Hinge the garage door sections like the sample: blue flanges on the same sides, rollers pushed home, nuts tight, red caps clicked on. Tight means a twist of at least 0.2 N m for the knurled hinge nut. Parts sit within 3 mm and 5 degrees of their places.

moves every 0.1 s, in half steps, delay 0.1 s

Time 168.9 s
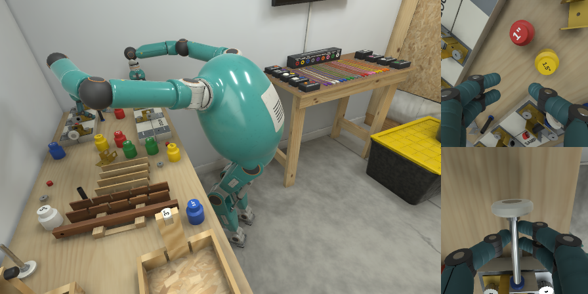C535 R371628592501600499593499537005t500488645i512511646m488511646e443569609 L359604472510597523449525418034t500526645i512475646m488475647e411558409

R500500500 L465540397483484504500
R500500500 L466540398483484504500
L466540398483484504500
L465540395482484506500
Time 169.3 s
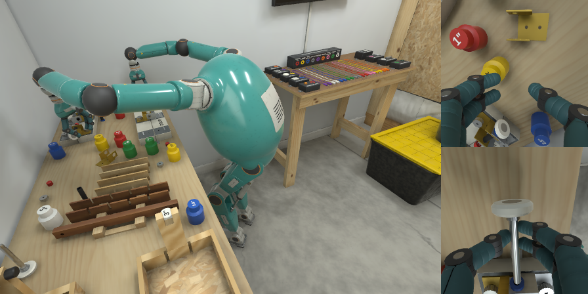C535 R371628591501600499593500537005t500488645i512511646m488511646e443569610 L351614446505599510460511409034t500526645i512475646m488475647e414561405

L466538398484484507500
L469536403487486505500
L477528430490490504500
L488514467
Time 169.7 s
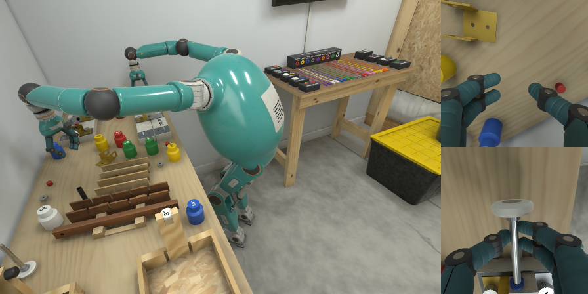C535 R371628591501600499593500537005t500488645i512511646m488511646e443569610 L344621427501600502469502405034t500526645i512475646m488475647e415563403

L498502495
hold
hold
hold
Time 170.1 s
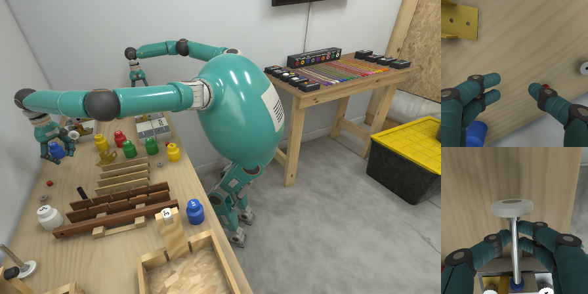C535 R371628591501600499593500537005t500488645i512511646m488511646e443569610 L344622425500600500470500405034t500526645i512475646m488475647e415563403

R500500500
R500504500502500501500
R500508500504500502500
R500508500506502502500
R500506500
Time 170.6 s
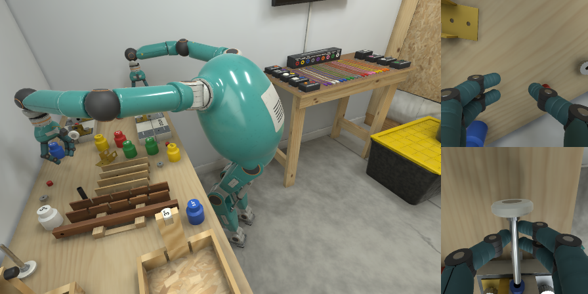C535 R371630591500600501593500537005t500488645i512511646m488511646e443569610 L344622426500600500470500405034t500526645i512475646m488475647e415563403

R500502500501500503500
R501502498
R502500494
R504500491
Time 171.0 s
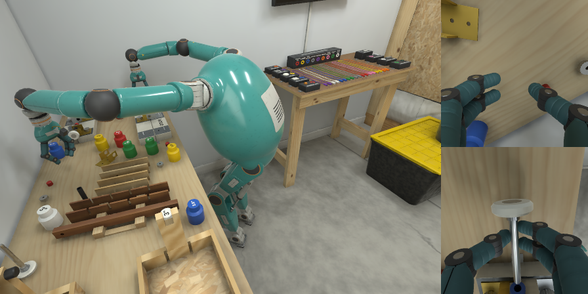C535 R371630591499600502593501537005t500488645i512511646m488511646e443569610 L344622426500600500470500405034t500526645i512475646m488475647e415563403

R504498491
R505498489
R505498489
R505500489
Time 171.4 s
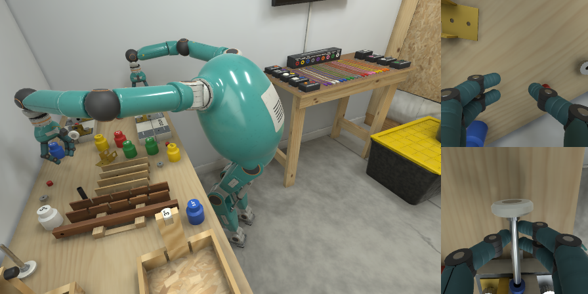C535 R372630589499600502593501537005t500488645i512511646m488511646e444569611 L344622426500600500470500405034t500526645i512475646m488475647e415563403

R505500489
R505500489
R504498491
R504498491
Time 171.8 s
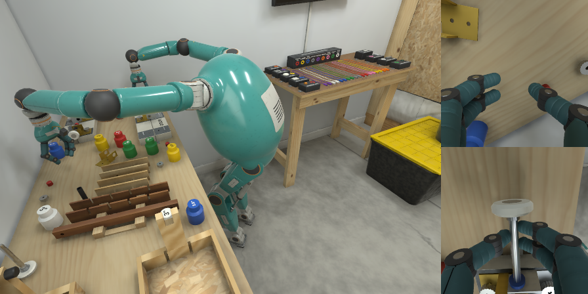C535 R373630586499600502593501537005t500488645i512511646m488511646e444569611 L344622426500600500470500405034t500526645i512475646m488475647e415563403

R505498489
R505500489
R505500489
R505500489
